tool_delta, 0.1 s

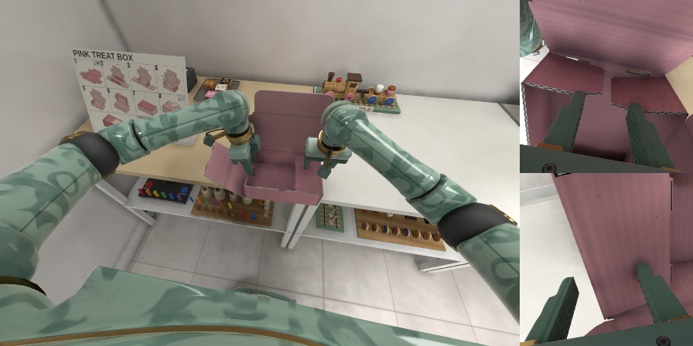R 178 468 348, 2 98 18, -99 0 12, 58. L -27 471 357, 19 98 -2, 15 -1 99, 42. Base. Head 10 55. Camera 1331, 0 82 57, 100 0 0

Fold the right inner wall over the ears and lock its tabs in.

R500504519500495500491 L505499511500502500503 B500500500
